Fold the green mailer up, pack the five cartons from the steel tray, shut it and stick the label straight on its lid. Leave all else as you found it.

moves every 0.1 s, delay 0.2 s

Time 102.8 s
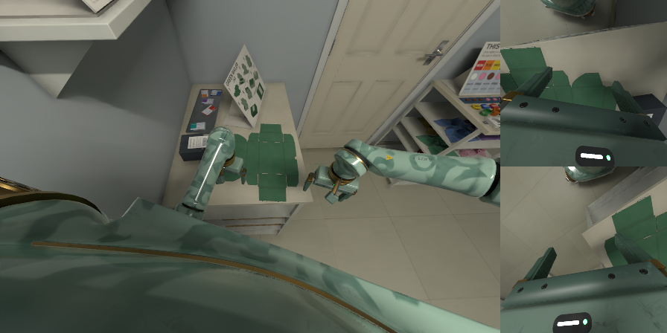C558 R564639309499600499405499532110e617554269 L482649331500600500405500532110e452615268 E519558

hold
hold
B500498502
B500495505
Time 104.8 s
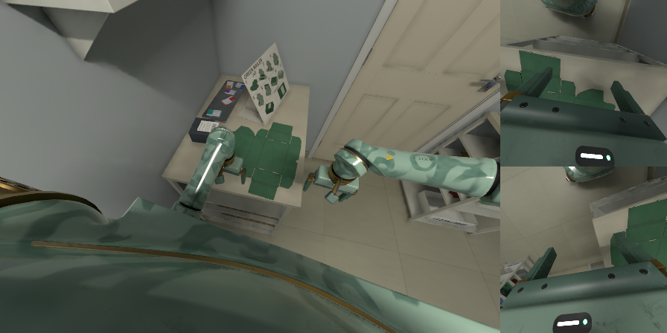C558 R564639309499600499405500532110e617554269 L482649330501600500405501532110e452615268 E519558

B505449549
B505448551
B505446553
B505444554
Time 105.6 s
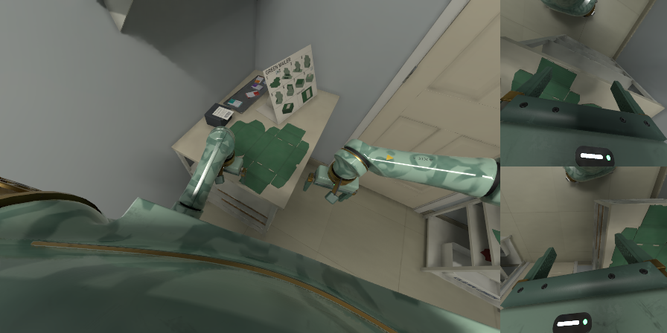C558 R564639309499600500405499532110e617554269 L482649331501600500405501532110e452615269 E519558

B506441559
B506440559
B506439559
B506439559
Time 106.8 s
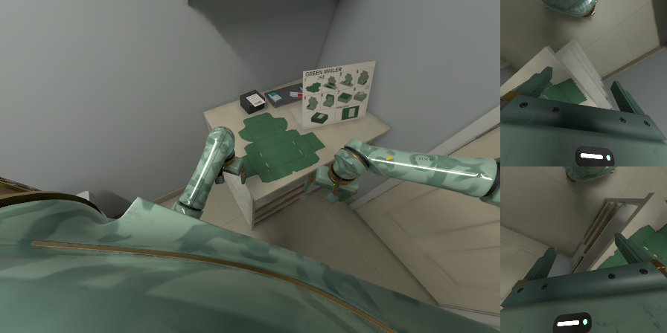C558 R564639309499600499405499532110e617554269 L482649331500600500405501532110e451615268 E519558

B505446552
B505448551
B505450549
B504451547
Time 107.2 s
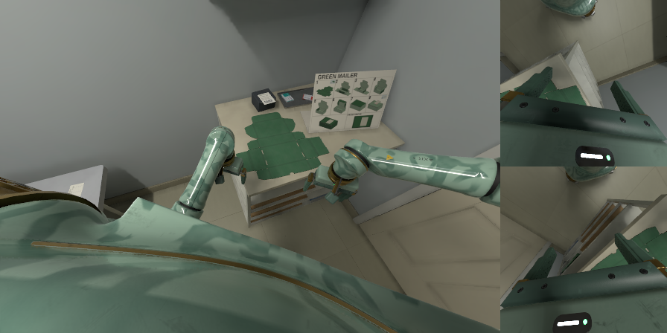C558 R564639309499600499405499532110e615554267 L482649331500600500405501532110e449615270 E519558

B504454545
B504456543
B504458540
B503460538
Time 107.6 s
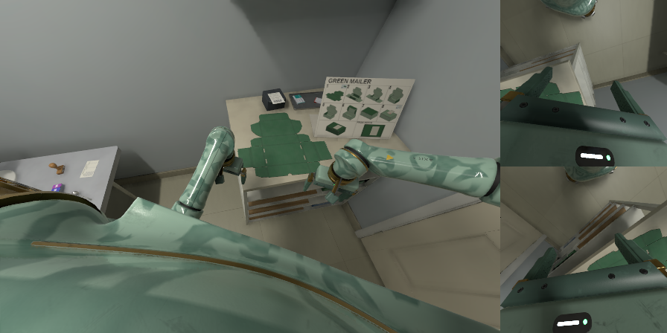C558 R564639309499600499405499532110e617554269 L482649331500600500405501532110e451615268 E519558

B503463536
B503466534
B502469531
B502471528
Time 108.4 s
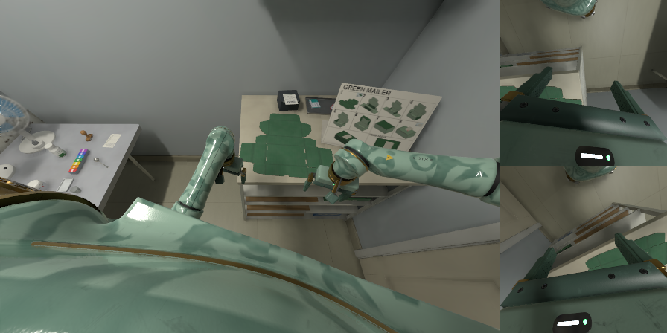C558 R564639309499600499405499532110e616554268 L482649330500600500405500532110e450615269 E519558

B501487513
B501489510
B500492507
B500496504
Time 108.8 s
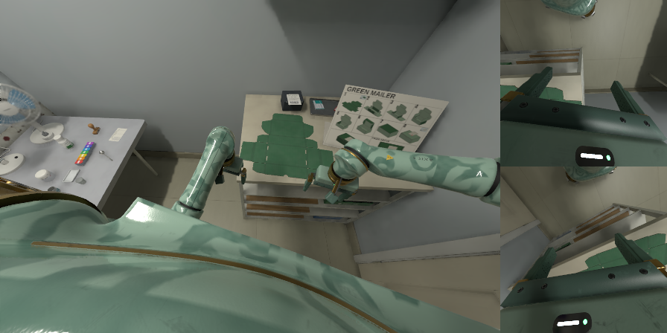C558 R564639309499600499405499532110e617554268 L482649330500600500405501532110e451615268 E519558

hold
hold
hold
hold
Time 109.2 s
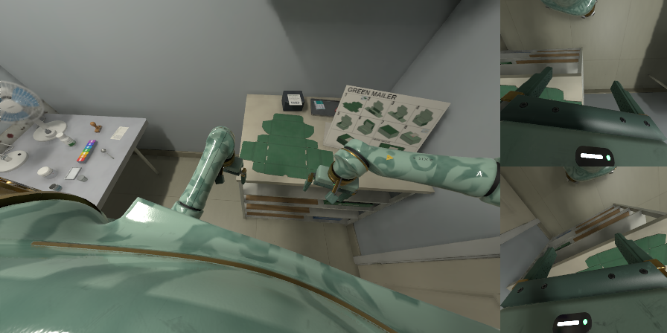C558 R564639309499600499405500532110e617554268 L482649330500600500405501532110e452615268 E519558

hold
hold
hold
hold
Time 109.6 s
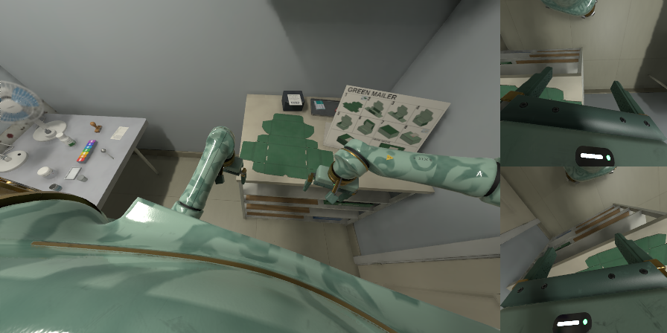C558 R564639309499600499405499532110e617554269 L482649331500600500405501532110e451615268 E519558

L501499501
L504499502501500499500
L506498505502501497500
L508497508503501496500
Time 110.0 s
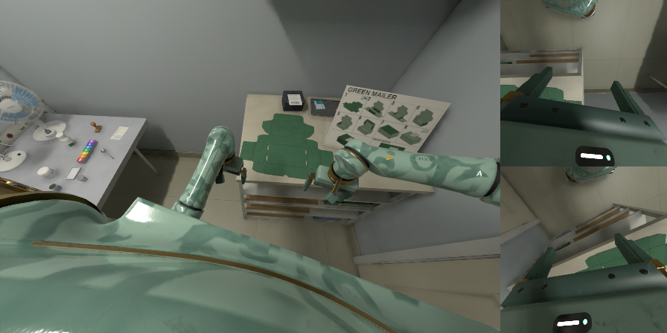C558 R564639309499600499405499532110e617554269 L483649331501600500405501532110e451615269 E519558

L511497510504502495500e500499505
L514496512505502494500e501499505
L517494515506502493500e499499507
L519492519508503493500e498498510
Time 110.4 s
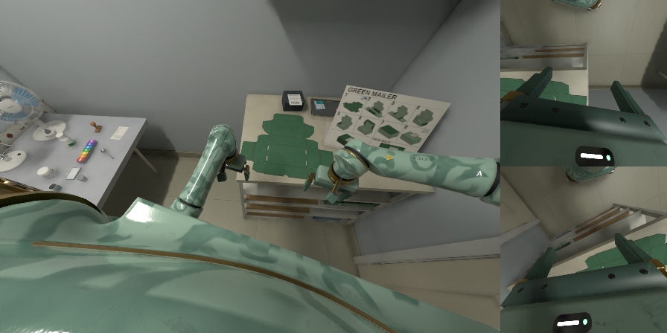C558 R564639309499600499405499532110e617554268 L487648335508600505406506535110e451614271 E519558

L520490522509503492500e497498511
L522488526511504491500e496497512
L523485530514505491500e496497513
L524480535517505491500e496496515
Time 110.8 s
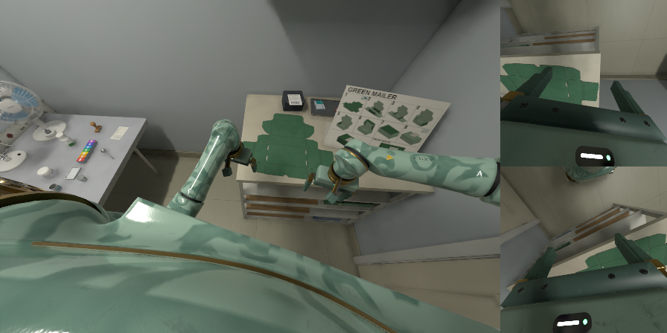C558 R564639309499600499405499532110e617554268 L498643346522596520410512541110e450613276 E519558

L524474541520505491500e496494518
L524467547523506493500
L524459552527507495500
L523451555531508496500
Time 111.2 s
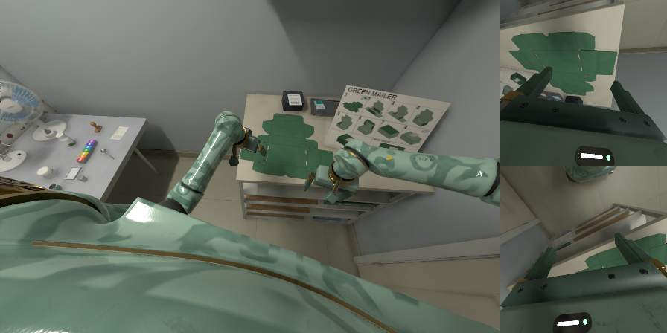C558 R564639309499600499405499532110e617554269 L507633362533585541414509550110e449610284 E519558

L522442556534508498500
L522433553537509500500
L522425549540510501500
L521418542543511503500
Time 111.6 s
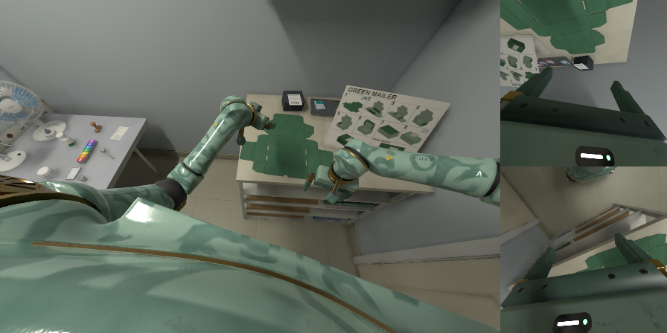C558 R564639309499600499405499532110e617554268 L518606389543552574422479559110e448604297 E519558

L522413532544512505500
L522412521545513507500
L522412510547514508500
L523415498548515510500
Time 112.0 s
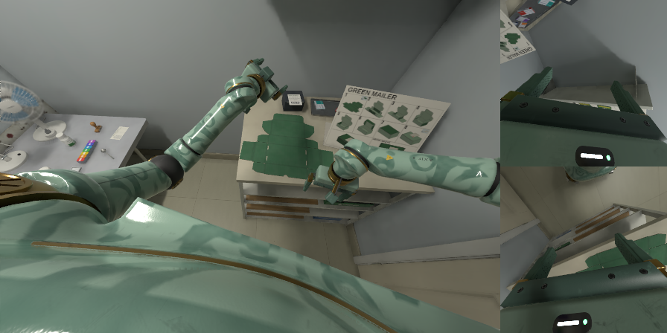C558 R564639309499600499405499532110e617554268 L526574401553510584434443549110e445594310 E519558

L523422486547515512500
L521432477547515514500
L519442470547515516500
L516455465545516517500
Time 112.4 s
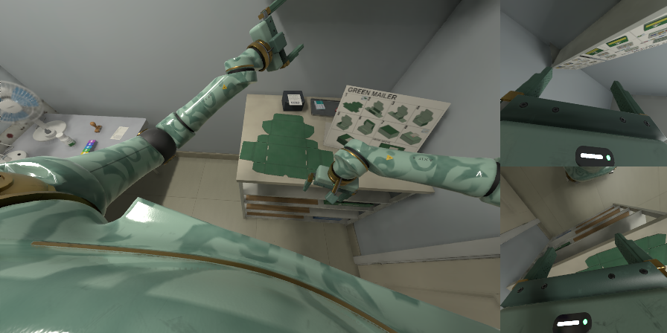C558 R564639309499600499405499532110e617554268 L537538395575466557457410502110e442581320 E519558

L513468463543516518500
L509480463541516519500
L505493464539516520500
L504507466538517522500
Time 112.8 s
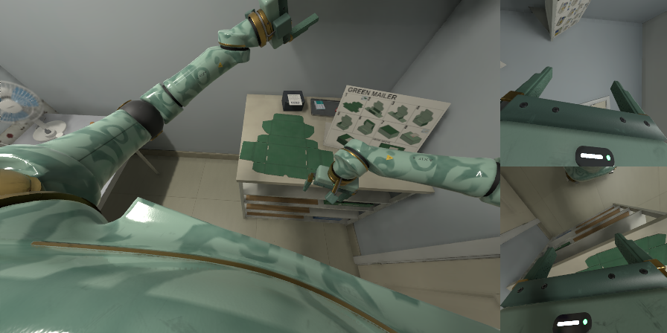C558 R564639309499600499405499532110e617554268 L542527382591464520474413458110e437567328 E519558

L505523467536518525500e499469509
L507540470535519529500
L506554475535519533500
L498561483534519536500
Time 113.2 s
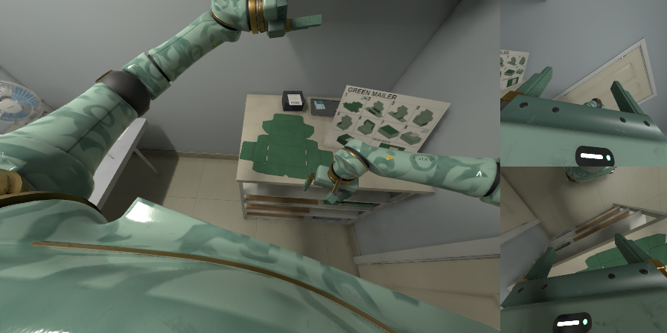C558 R564639309499600499405500532110e617554268 L544539367598505480486444419110e436554332 E519558

L485560493530518537500
L472552502526516537500e514467503
L462541510522514535500
L456530516518512534500
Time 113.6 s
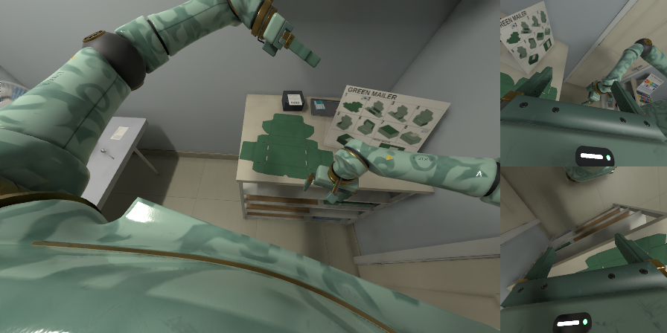C558 R564639309499600499405499532110e617554268 L538561365577557471485472405110e441539334 E519558

L453519519515509532500
L453509519513506529500e509476498
L454501518511504526500
L457496517508502523500
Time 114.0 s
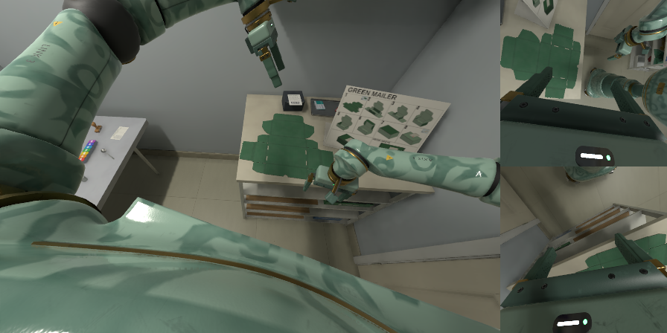C558 R564639309499600499405499532110e617554268 L519570372539590480481487403110e445527333 E519558

L462491515507500520500
L468490512506500517500e506485497
L474490509504499514500e505490497
L480491506503499510500
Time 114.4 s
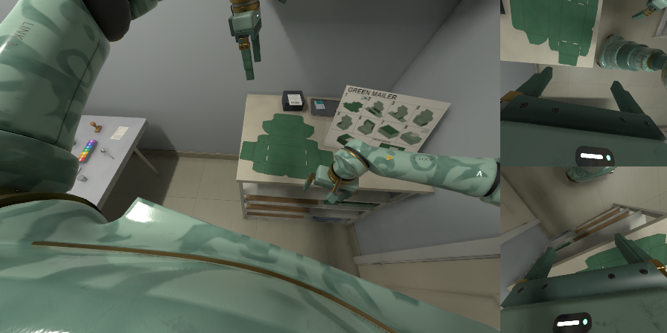C558 R564639309499600499405499532110e617554269 L500566380508599490483492402110e447519332 E519558

L486493504502499507500
L492496502501499504500
hold
hold
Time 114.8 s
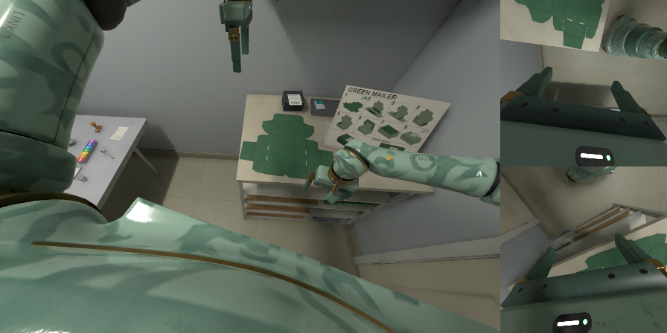C558 R564639309499600499405499532110e617554268 L495564381500600493485493401110e448516331 E519558

L500500499
hold
hold
R500501499 L500501500
R500504500e500503501 L500505500e501505500
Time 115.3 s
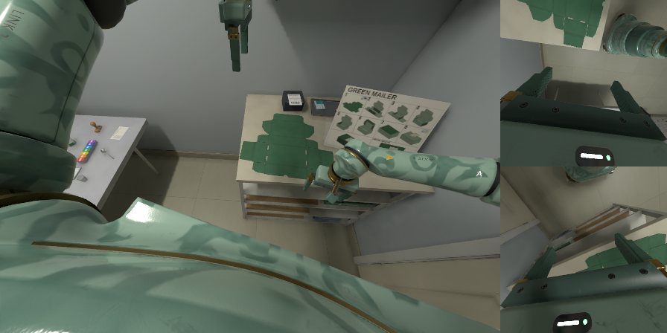C558 R564639309499600499405499532110e617554268 L495564381499600493485493401110e448516331 E519558

R500508500e500506502 L500509499e500508501
R500512500e500510502 L500512499e499511501
R500514500e500513502 L500514500e499514501
R500518499e501517503 L500518500e499518502
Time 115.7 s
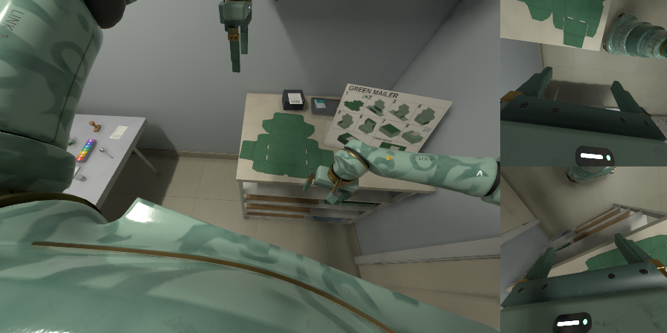C558 R564639309499600499405500532110e617552269 L495565381499600493485493401110e447515331 E519558

R500521500e501520503 L500521500e499520502
R500525500e501522503 L499524500e498522503
R499527500e500524503 L499527499e497524503
R499526499e500524503 L500527499e497524504
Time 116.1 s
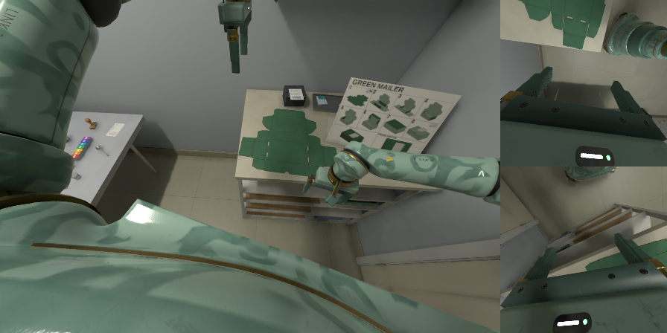C558 R564640307499600499405499532110e616551268 L494565380499600493485493401110e446514330 E519558

R500523499e501521503 L500523500500500500500e498521503
R500520500e502520503 L500520499e498520503
R500522500e502522503 L500521499e498521503
R500522500e502523503 L500522500e497522504
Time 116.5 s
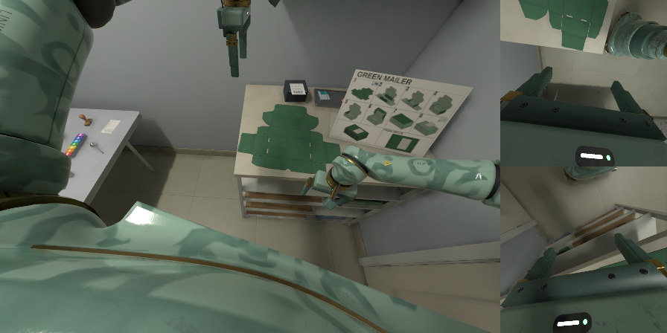C558 R563640305499600499405499532110e616552268 L494566378499600493485493401110e444514330 E519558

R500522499e502522503 L499523500e497522504
R500522499e502521504 L499522500e497521504
R500523499e502522504 L500522499e498522504
R500521500e502522504 L500521499e498521504
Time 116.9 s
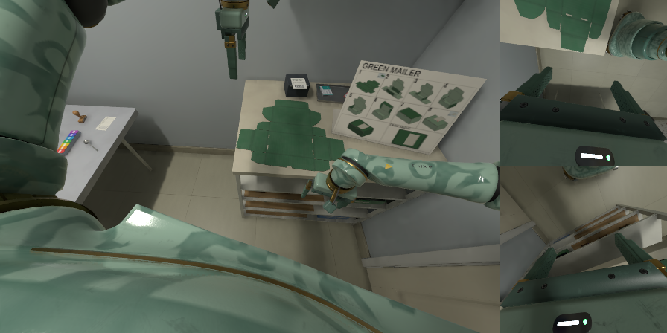C558 R562641303499600499405500532110e616553267 L493566376499600493485493401110e442515329 E519558

R500521500499500500500e502522504 L500521500e497521504
R499521500e502522504 L500521500e497521505
R499520500e503521504 L500520499e498520505
R500521499e503521504 L500521499e497521505
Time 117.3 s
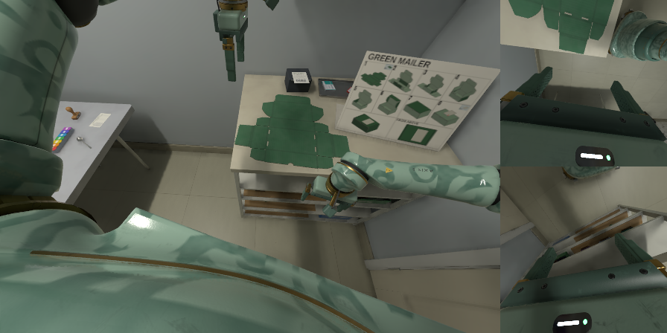C558 R561641300499600498405500532110e616553266 L492567373499600493485493401110e439515328 E519558

R500521499e503521504 L500521500e497521505
R500519500e503520504 L500519500499500500500e498519505
R500519500e503520504 L499519499e498519505
R500518499e504519504 L499517499e497518505
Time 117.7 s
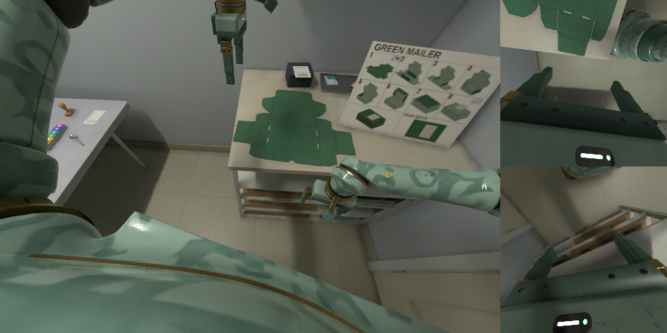C558 R560641297499600499405500532110e617553265 L491567370499600492485492401110e437514327 E519558

R500519499e503520505 L500519500e496519505
R500519499e503520505 L500520500e497520505
R500519500e503520505 L500519499e496519505
R499520500e503520505 L500518499e496519505
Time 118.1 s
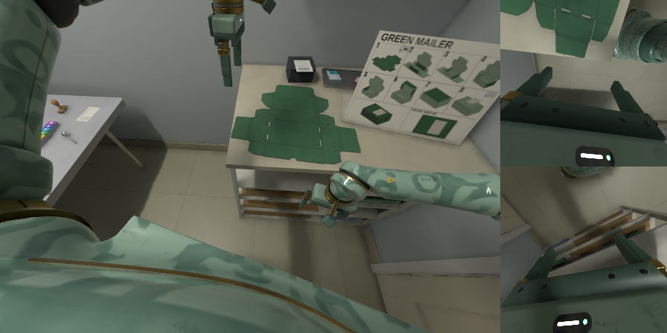C558 R559640294499600499405500532110e617553264 L490567367499600492485492401110e434514326 E519558

R499519499e503520505 L500518499e497519505
R500517500e504519505 L500518500e497519505
R500519500e504520505 L500519500e496520506
R499519500e504520506 L500519499e496520506
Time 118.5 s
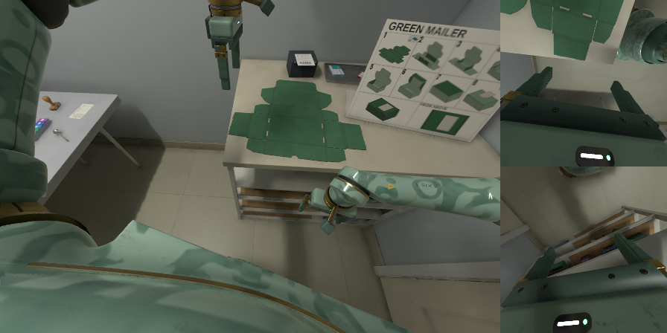C558 R558640290499600499405500532110e617553263 L489566363499600492485492401110e431514325 E519558

R500519500e504521506 L499519499e496520506
R500519500e504521506 L499519499e496520506
R500520499e504521506 L500519499e496521506
R500519499e504521506 L500519499e496520506
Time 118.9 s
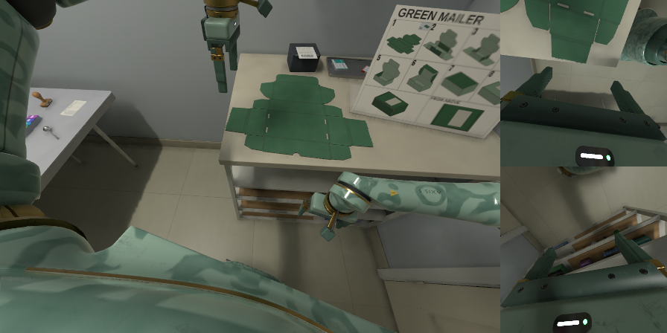C558 R556640286499600499405500532110e617552260 L487566358499600492485492401110e427512323 E519558

R500519499e504521506 L500519499e496520506
R500518500e504520507 L500518499e496520506
R500517500e504519507 L500515499501500500500e496519506
R499513500e504517507 L499512499e496517505
